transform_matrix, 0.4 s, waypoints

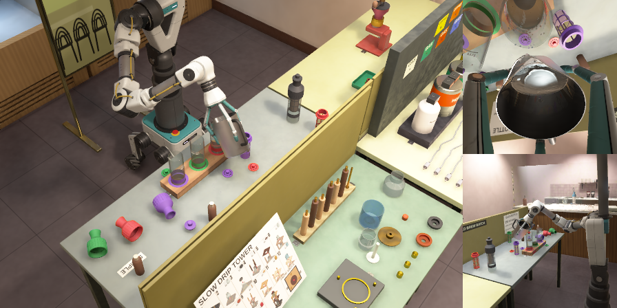R 733 -288 189, 61 -10 -78, 65 63 42, 96, tips 0 -54 199, 48 26 199, -46 28 200. Base. Camera 1649 -1283 1546, -46 50 -73, 74 67 -1
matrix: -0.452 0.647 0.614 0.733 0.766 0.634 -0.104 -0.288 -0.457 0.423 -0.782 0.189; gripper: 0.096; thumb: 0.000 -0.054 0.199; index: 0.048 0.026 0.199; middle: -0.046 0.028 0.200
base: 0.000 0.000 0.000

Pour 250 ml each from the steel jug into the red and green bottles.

matrix: -0.452 0.648 0.614 0.745 0.766 0.634 -0.105 -0.358 -0.457 0.423 -0.782 0.201; gripper: 0.081; thumb: 0.000 -0.020 0.194; index: 0.004 0.002 0.189; middle: -0.004 0.003 0.189
base: 0.000 -0.001 0.000
